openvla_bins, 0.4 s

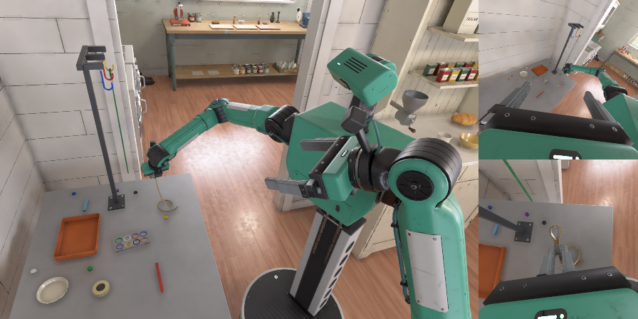R -401 73 1385, -34 43 84, 84 -27 47, 14. L 93 7 532, -69 -4 72, 61 -56 56, 110. Base. Camera 1898, 8 -80 -59

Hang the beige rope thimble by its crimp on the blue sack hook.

129 71 76 139 81 111 0 128 128 128 128 128 128 255 128 128 128
